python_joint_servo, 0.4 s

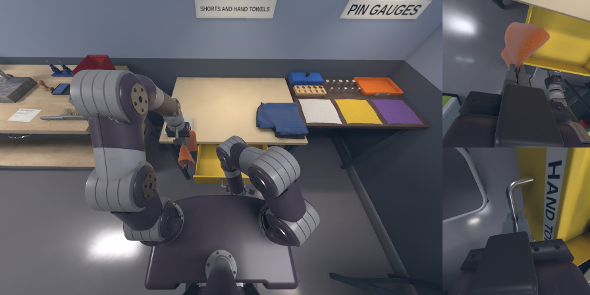R joints -38 44 68 88 19 -39 -69, 283 -71 700, 35 1 -94, 94 0 35, 12. L joints -1 15 20 109 1 36 1, 414 183 998, 1 -1 -100, 1 -100 1, 8. Torso joints 731. Base. Head 0 58. Camera 12 3 1592, 53 0 -85, 0 -100 0
right.servo_j([-0.668, 0.770, 1.192, 1.536, 0.335, -0.682, -1.199])
right.gripper.move(0.012)
left.servo_j([-0.017, 0.257, 0.347, 1.896, 0.009, 0.627, 0.017])
left.gripper.move(0.008)
torso.move(0.731)
base.move(0.000, 0.000, 0.000)
head.move(-0.001, 1.011)

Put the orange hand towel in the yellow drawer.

right.servo_j([-0.692, 0.783, 1.211, 1.543, 0.336, -0.685, -1.182])
right.gripper.move(0.000)
left.servo_j([-0.017, 0.255, 0.346, 1.896, 0.015, 0.629, 0.013])
left.gripper.move(0.004)
